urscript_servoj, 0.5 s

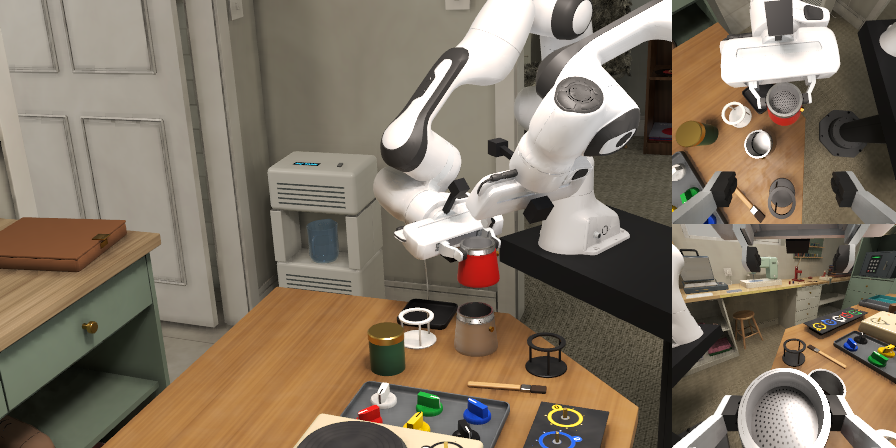R joints 38 23 -25 122 98 82 38, 574 -48 145, -5 98 -21, 100 5 0, 65. L joints 15 5 8 118 42 52 84, 581 58 242, -3 -57 -82, -100 6 0, 80. Camera 1516 1182 789, -44 -82 -35, -87 50 -7
servoj([0.6601, 0.4092, -0.4414, 2.1359, 1.7039, 1.4227, 0.6585]) # right
rq_move(48) # right
servoj([0.2598, 0.0940, 0.1447, 2.0624, 0.7377, 0.9034, 1.4659]) # left
rq_move(1) # left

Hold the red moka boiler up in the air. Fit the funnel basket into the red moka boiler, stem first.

servoj([0.6403, 0.4243, -0.4470, 2.1243, 1.7113, 1.4274, 0.6582]) # right
rq_move(80) # right
servoj([0.2609, 0.0941, 0.1451, 2.0610, 0.7329, 0.9047, 1.4695]) # left
